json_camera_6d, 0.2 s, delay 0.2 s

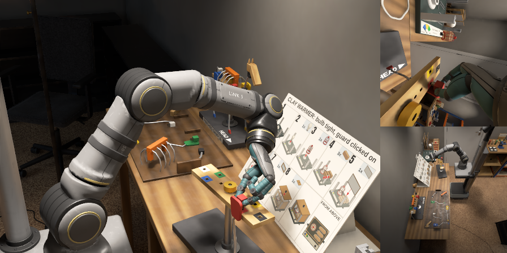R 109 149 932, -66 75 -8, 52 38 -76, 4, tips 13 28 104, 13 52 105, 6 38 53. Base. Camera 761, 0 -90 -44
{"arm": {"position": [0.109, 0.149, 0.932], "rotation": [0.539, 0.547, 0.640, 0.523, 0.378, -0.764], "gripper": 0.004, "thumb": [0.013, 0.028, 0.104], "index": [0.013, 0.052, 0.105], "middle": [0.006, 0.038, 0.053]}, "base": [0.000, 0.000, 0.000]}

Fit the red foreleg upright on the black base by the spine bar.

{"arm": {"position": [0.109, 0.158, 0.937], "rotation": [0.540, 0.548, 0.640, 0.522, 0.378, -0.764], "gripper": 0.000, "thumb": [0.016, 0.053, 0.093], "index": [0.018, 0.029, 0.094], "middle": [0.006, 0.038, 0.053]}, "base": [0.000, 0.000, 0.000]}
